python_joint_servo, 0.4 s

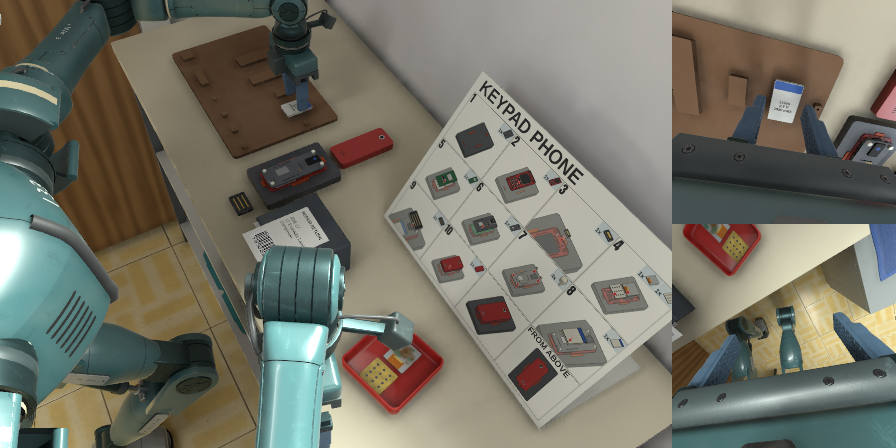R joints 94 45 -64 115 -74 115 -106, 374 -182 220, 0 0 -100, 0 -100 0, 110. L joints 85 71 -86 83 89 -88 29, 468 472 46, 0 0 -100, 29 -96 1, 43. Torso joints 256. Base. Camera 348 -430 841, 13 58 -80, 98 -21 0
right.servo_j([1.644, 0.788, -1.114, 2.000, -1.293, 2.005, -1.855])
right.gripper.move(0.110)
left.servo_j([1.483, 1.238, -1.508, 1.447, 1.548, -1.542, 0.498])
left.gripper.move(0.043)
torso.move(0.256)
base.move(0.000, 0.000, 0.000)

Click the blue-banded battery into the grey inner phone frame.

left.servo_j([1.459, 1.235, -1.517, 1.457, 1.535, -1.519, 0.504])
